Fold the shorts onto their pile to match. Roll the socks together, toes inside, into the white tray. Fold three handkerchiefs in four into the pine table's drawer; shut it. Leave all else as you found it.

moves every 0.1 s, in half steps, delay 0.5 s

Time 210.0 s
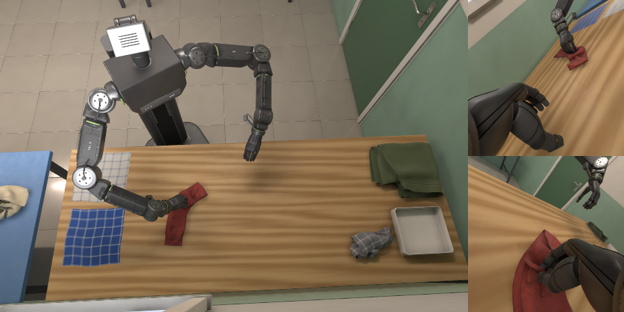C568 R438855334507600505581491558000t514537602i518549605m503549604r489545602l477547592e355785345 L520828388494599487538514591052t512493605i518429605m503428605r489428602l477428592e531778488

Ri500491497
Rl500499500
hold
R499496503
R500488504499500503500
R504478507496500505500
R507470507494500506500
R511464510494500506500
R512464512495500508500
R516466514495500508500
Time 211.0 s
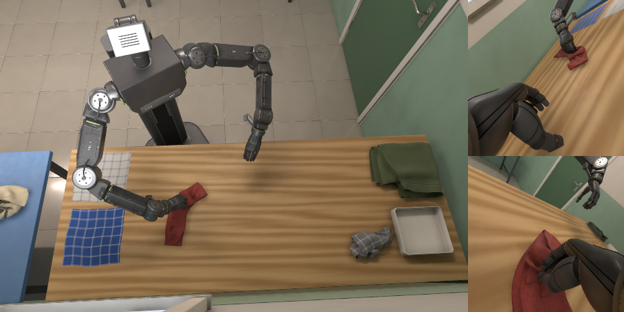C568 R438854334507600505581491558000t514536602i518548605m504547604r490543602l477545592e355785345 L520828388494599487538514591052t512493605i518429605m503428605r489428602l477428592e531778488

R520466518494502509500
R524468520493502511500
R527468521493502511500
R526474524493502511500e531476486
R527478525491502512500
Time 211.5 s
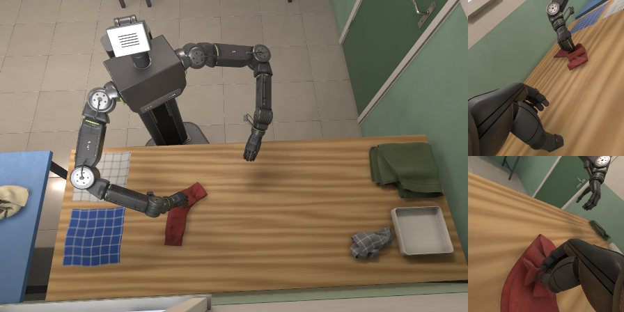C568 R440847336502600501582498558000t514536602i518548605m504547604r490543602l477545592e355781343 L520828388494599487538514591052t512493605i518429605m503428605r489428602l477428592e531778488

R530482526490502514500
R530484526491502515500
R529488524491502515500
R524490520491502512500
R517492516494502509500
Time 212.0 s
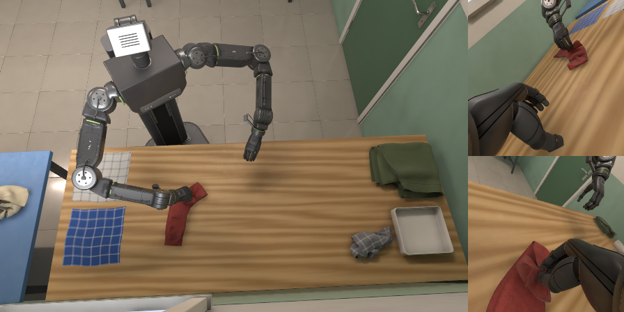C568 R445842340494600496582507556000t514536602i518548605m504547604r490543602l477545592e359777341 L520828388494599487538514591052t512493605i518429605m503428605r489428602l477428592e531778488

hold
hold
hold
hold
R504500507497500502500
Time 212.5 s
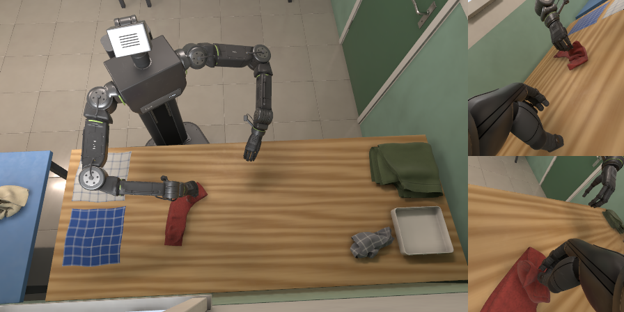C568 R451839344484598489582519554000t514536602i518548605m504547604r490543602l477545592e368774339 L520828388494599487538514591052t512493605i518429605m503428605r489428602l477428592e531778488

R511498510496500505500
R517498516494500509500
R519496516493500511500
R522498517491500512500
R522498517491500512500
R522504517491500512500
